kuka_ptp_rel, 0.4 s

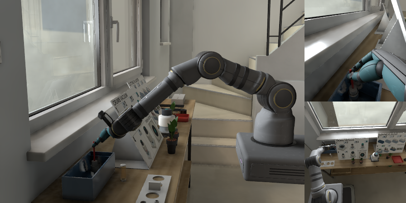R joints -15 59 1 72 99 -45 -2, 694 41 112, 73 7 -68, 8 -100 -2, 0, tips 12 34 105, 13 48 106, 5 37 57. Torso joints 501. Base. Camera 302 1173 487, 15 -97 -18, -99 -16 0

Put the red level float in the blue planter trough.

PTP_REL {A1 -0.16, A2 2.10, A3 -0.32, A4 -1.09, A5 -0.80, A6 0.33, A7 1.40}
GRIP(0.6)
